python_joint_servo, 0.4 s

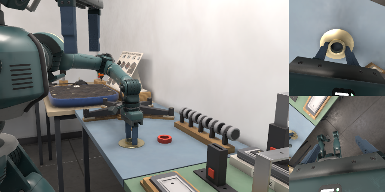R joints 151 46 -117 105 -47 99 -127, 358 -213 385, 0 0 -100, 0 -100 0, 110. L joints 72 67 -93 123 -106 78 91, 355 272 17, 0 0 -100, -56 83 0, 51. Torso joints 320. Base. Camera 539 -689 391, -13 97 -20, 99 14 1
right.servo_j([2.629, 0.799, -2.041, 1.838, -0.818, 1.734, -2.215])
right.gripper.move(0.110)
left.servo_j([1.264, 1.175, -1.616, 2.142, -1.854, 1.364, 1.592])
left.gripper.move(0.051)
torso.move(0.320)
base.move(0.000, 0.000, 0.000)

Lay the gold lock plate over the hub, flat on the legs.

right.servo_j([2.629, 0.801, -2.041, 1.840, -0.818, 1.734, -2.215])
left.servo_j([1.278, 1.181, -1.604, 2.154, -1.836, 1.383, 1.591])
left.gripper.move(0.041)
